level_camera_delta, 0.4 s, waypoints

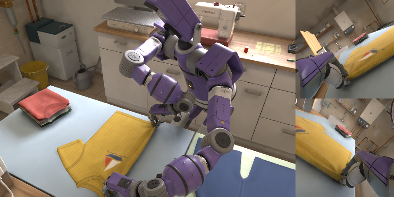R 32 826 871, -16 98 8, -89 -18 43, 0, tips 16 36 125, 21 49 125, 8 48 125, -12 47 122. L -132 827 526, -42 88 20, 80 47 -38, 0, tips 16 -36 125, 21 -51 126, 7 -50 126, -12 -47 122. Base. Camera 850, 0 61 79, 100 0 0

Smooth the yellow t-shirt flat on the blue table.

R500500498499500498549t499475499i499531500m496530501r499529501 L503499501495500492548t499523499i500470499m498472500r499469501
